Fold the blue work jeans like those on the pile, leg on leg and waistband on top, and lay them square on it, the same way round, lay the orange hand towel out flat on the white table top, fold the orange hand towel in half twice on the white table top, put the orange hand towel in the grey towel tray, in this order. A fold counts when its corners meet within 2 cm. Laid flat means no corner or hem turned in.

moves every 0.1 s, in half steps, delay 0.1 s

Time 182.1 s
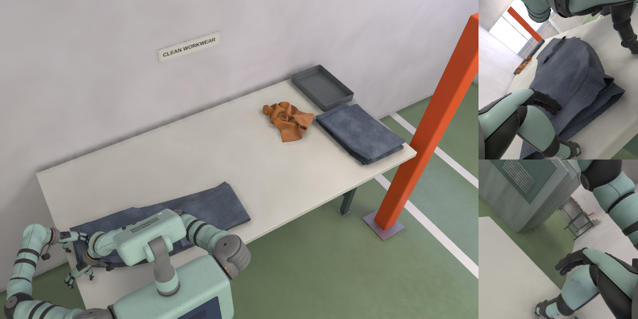C548 R358884428488599493416486448058t513504604i518575606m504574605e449843472 L344884467508600505415509448059t513496604i518425606m504424605e332837384

L491500517t499500500
L494500511
Lm498503500
hold
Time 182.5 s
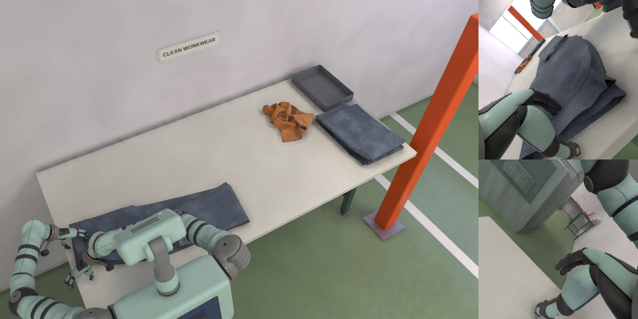C548 R358884428488599493416486448058t513504604i518575606m504574605e449843472 L342884471508600505415509448058t512496604i518426605m504425605e334837388

Lt499500501
hold
hold
L503502497t500501500i499500501m500502500
L506502492
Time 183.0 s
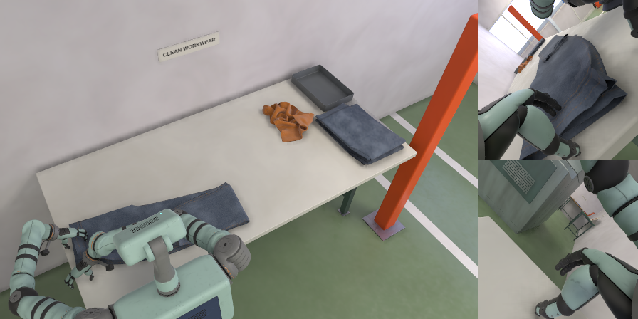C548 R358884428488599493416486448058t513504604i518575606m504574605e449843472 L342884471508600505415509448057t512495605i518426605m502426605e334837388

L509502486
L512502481i500499500m501502500e492498485
L514502477t502500500
L517502474m501501500
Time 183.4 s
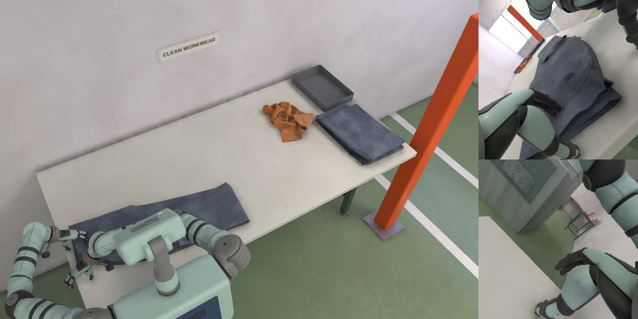C548 R358884429488599493416486448058t513504604i518575606m504574605e449843472 L343884468507600505416509447058t511496605i517426606m502426605e333836385

L517502474t503500500i501499500m501501500
L517502474
L517502474m501500500
L517502471
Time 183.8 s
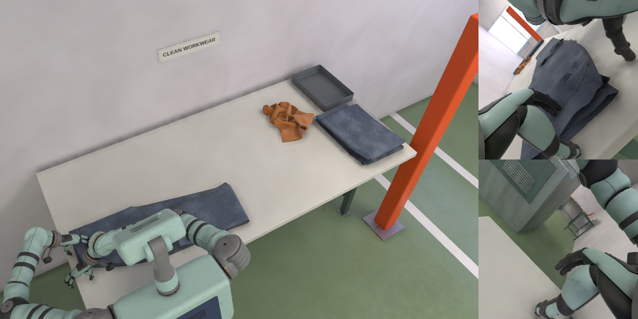C548 R358884429488599493416486448058t513504604i518575606m504574605e449843472 L347884463507600505416509447059t512497604i517425606m503426605e331836379

L518502473t502499500i501500499
L517502474t502499500
L515502475
L514502479i501501500
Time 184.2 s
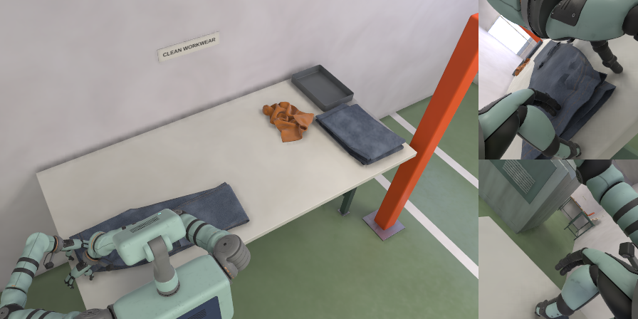C548 R358884429488599493416486448058t513504604i518575606m504574605e449843472 L350884458507600505416509447058t513496604i518424605m503426605e329836374

L512502484t502500500m501500500
L509502486m501499501
hold
Li500502501
